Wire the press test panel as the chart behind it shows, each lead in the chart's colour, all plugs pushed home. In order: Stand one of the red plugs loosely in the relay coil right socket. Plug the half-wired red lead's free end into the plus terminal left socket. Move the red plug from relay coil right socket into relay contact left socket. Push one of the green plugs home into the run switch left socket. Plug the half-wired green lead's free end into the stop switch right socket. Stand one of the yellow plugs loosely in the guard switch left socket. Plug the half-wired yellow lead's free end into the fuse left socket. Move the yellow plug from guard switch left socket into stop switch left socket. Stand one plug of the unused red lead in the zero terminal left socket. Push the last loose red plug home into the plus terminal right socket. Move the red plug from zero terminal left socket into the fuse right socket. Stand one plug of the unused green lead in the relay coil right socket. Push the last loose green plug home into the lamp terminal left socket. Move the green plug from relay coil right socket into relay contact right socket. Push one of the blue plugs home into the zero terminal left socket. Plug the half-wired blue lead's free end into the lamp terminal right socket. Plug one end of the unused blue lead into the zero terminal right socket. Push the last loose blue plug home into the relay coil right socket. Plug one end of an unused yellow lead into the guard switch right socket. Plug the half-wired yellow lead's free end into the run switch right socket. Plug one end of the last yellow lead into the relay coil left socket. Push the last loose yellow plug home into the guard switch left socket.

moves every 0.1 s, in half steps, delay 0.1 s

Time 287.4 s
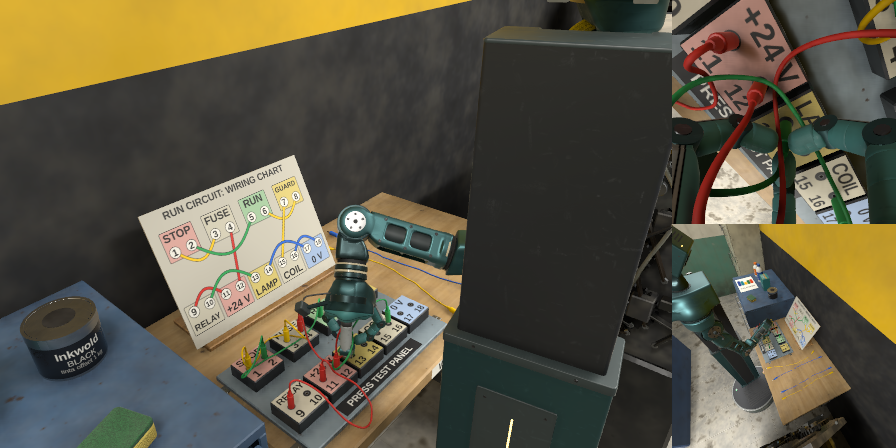C529 R499673444500600500520500598009t500487631i511506631m489506631e566622448

Rt500511494i484491489m516491488
Rt500517488i478487480m523487479
Rt500519486i476486477m525486476
R503512500i475486476
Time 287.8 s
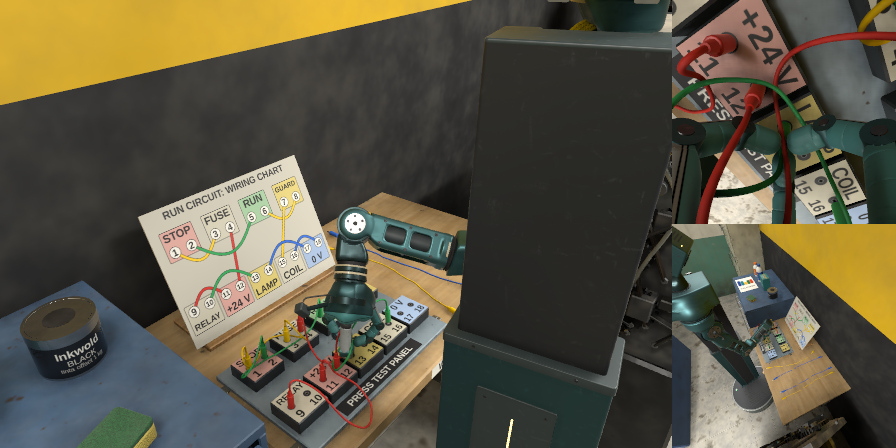C529 R498673444499600500520500598008t500488633i511506633m489506633e566622448

R503518500t500520485m526485474
R503522500
R503526500
R503530500
R503534500
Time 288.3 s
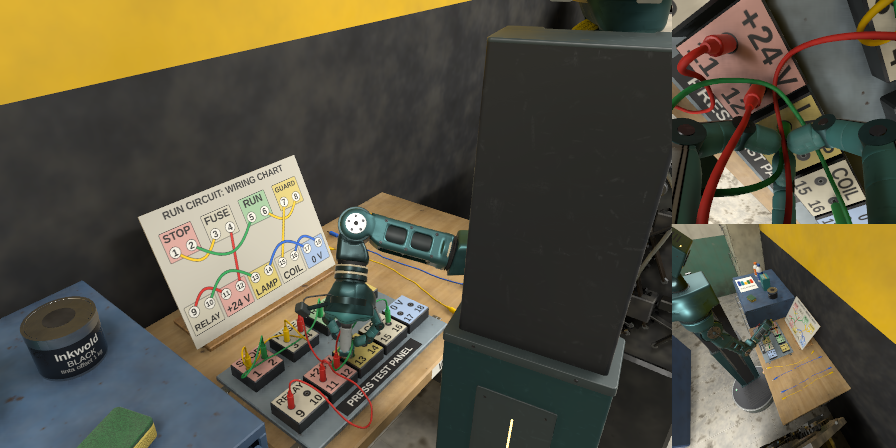C529 R498673444499600500520501598008t500488633i511506633m489506633e566622449

hold
R503534500
hold
hold
R501516498500500497500t500518488i477487479m524486479
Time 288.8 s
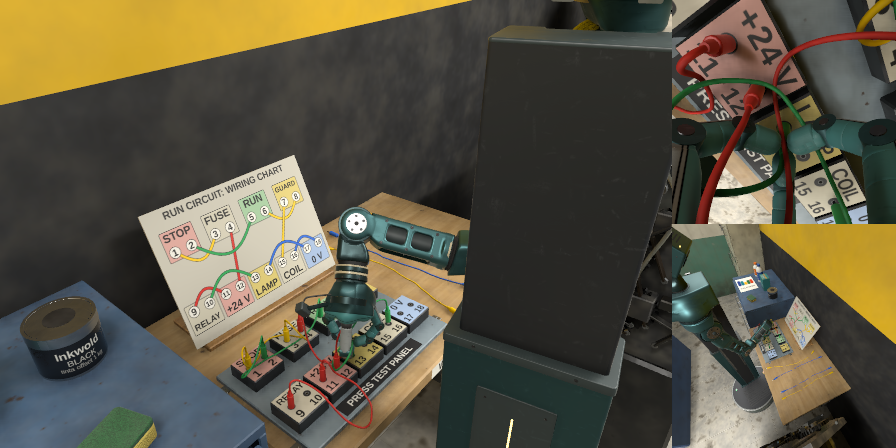C529 R498673444498600499519501598008t500488632i511506632m489506632e566622449

R500502500498500499500t500506496i489494492m512493492
R499496502t500492503i505503501m495503501
R500490500t500486504i512507503m489506503
R500470500502500501500t500485504i514508504m487508504
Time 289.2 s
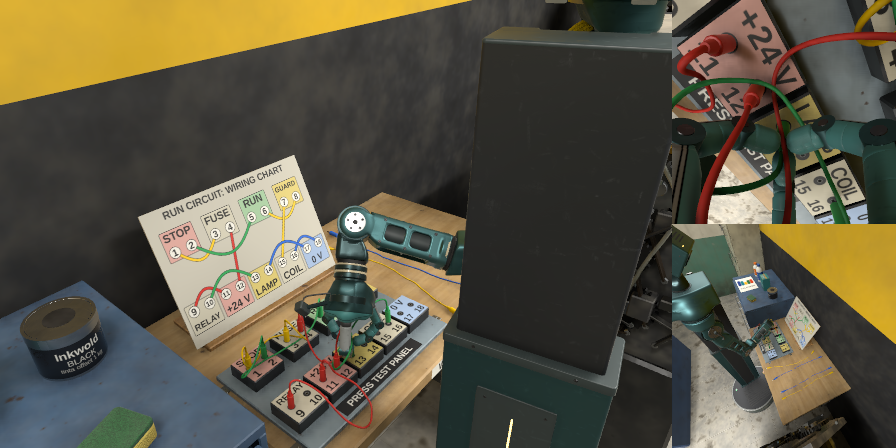C529 R498672445499600499519502598017t500482635i514508634m486508634e567623449

R501452498t500493501i509505503m491505503
R500434500502508501500t500498500i503502501m497502501
R503420505503518500500t500494500i497498500m503498500
R517424520504526501500t500500499i496497500m505497500
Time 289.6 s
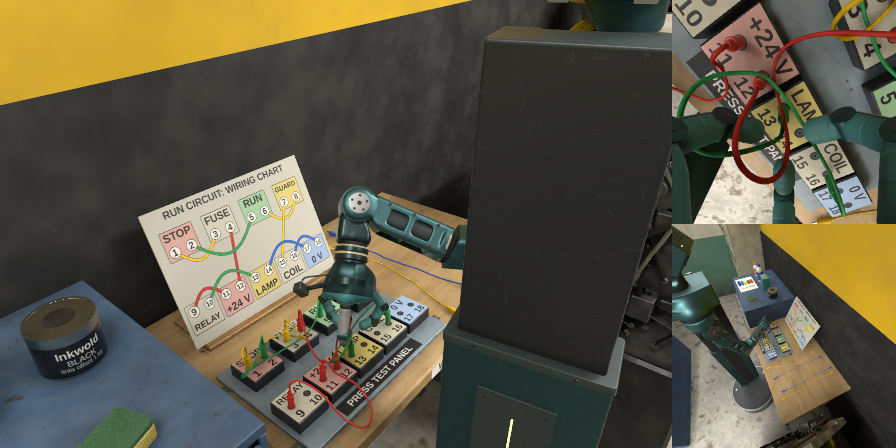C529 R498660445498600500524501597035t500474637i522513636m478513637e566622449

R532438534504532501500t500507500
R547458550506534499500t500510497i493496496m507496495
R555476559506534499500t500502500i499499500m501500500
R558490561507534501500t500500499i498499499m502499499
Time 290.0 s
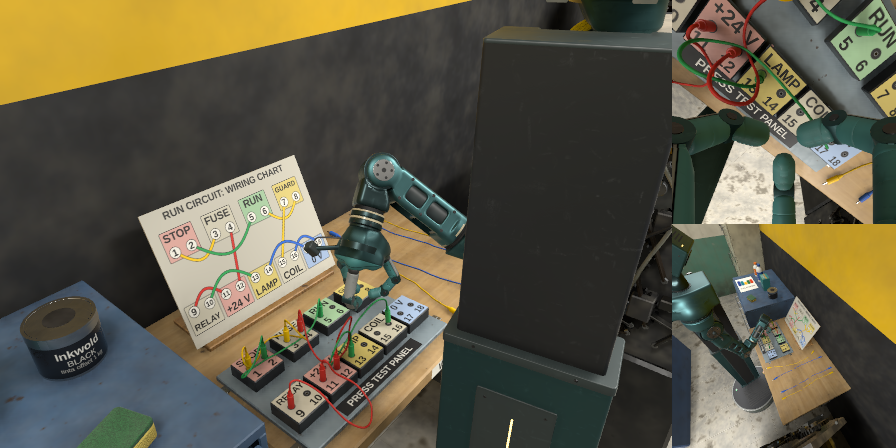C529 R508648455497600505549497587021t500479635i516509635m485509634e571624450

R557500563507536501500t500507496i490494493m511494493
R557504563507536501500t500501501i501501501m498501501
R557506563507534501500t500500502
R558506561507532501500t500497503
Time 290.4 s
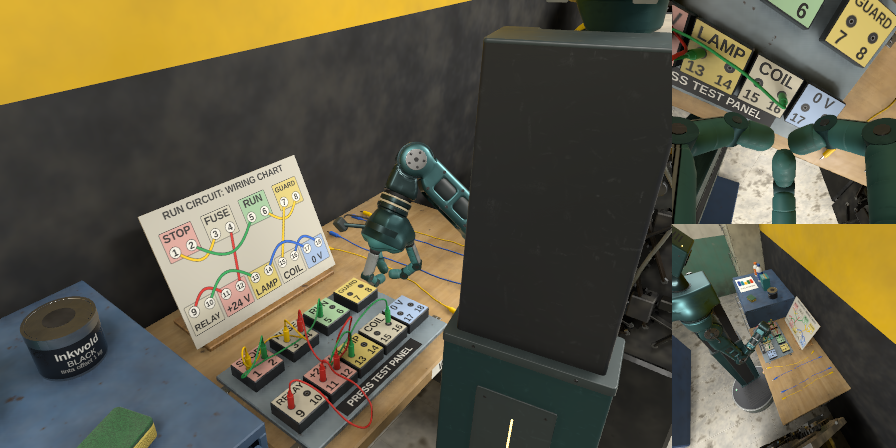C529 R520648469498600510570494571019t500481635i515508635m486508635e582625448

R555504559507532501500
R544504550506528499500
R532504537504520498500
R517502520503510500500
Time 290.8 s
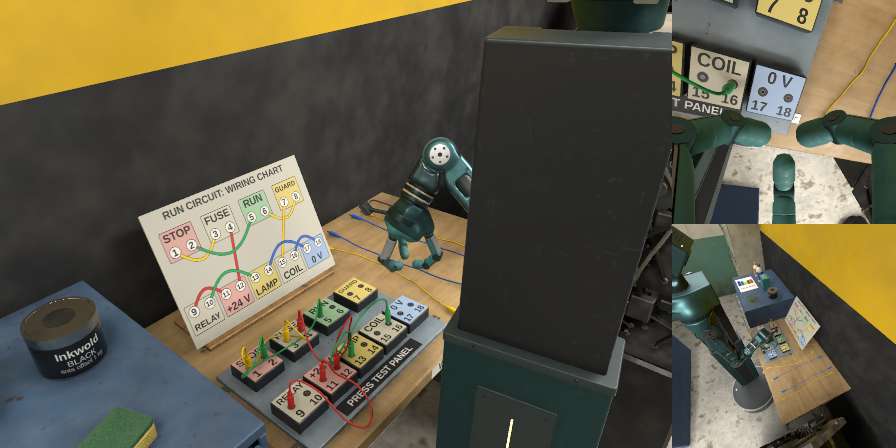C529 R530649480500599513583493555024t500480636i517510636m482510636e587626446

hold
hold
hold
B497500505
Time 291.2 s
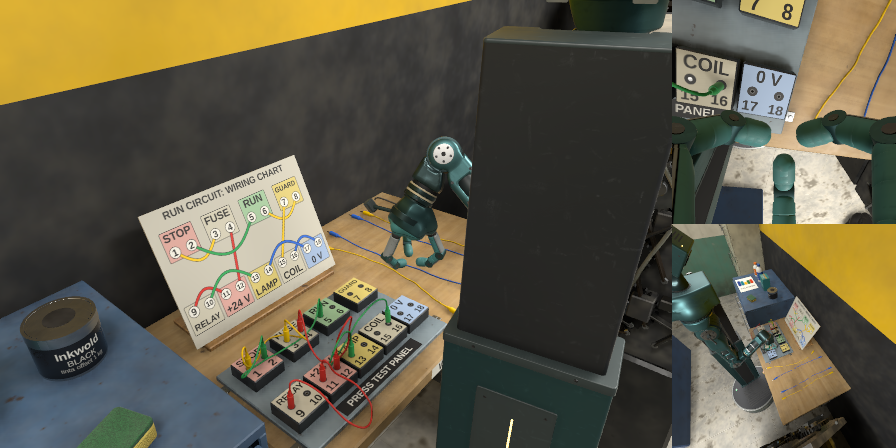C529 R531649481500599514584492553024t500480636i517510636m482510636e588626446

B490500518
B481499537
B472499552
R494500492 B468498559
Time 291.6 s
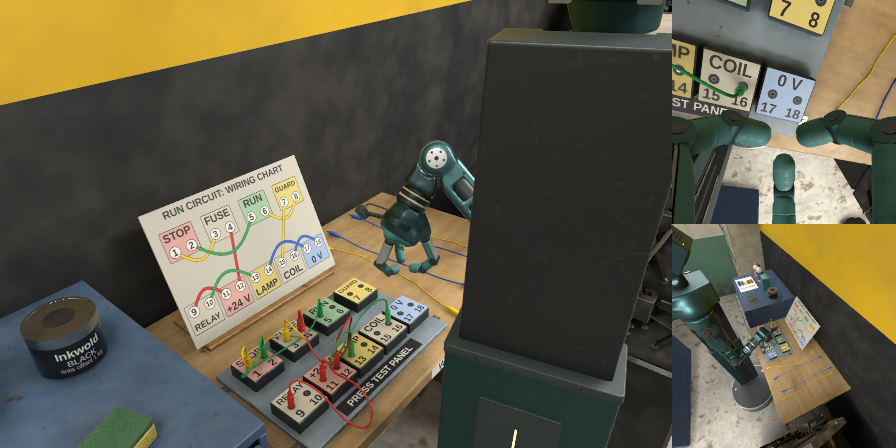C529 R525649473499599514580493560024t500480636i517510636m482510636e584626443

B468498560
B472499552
B480499536
B490500519
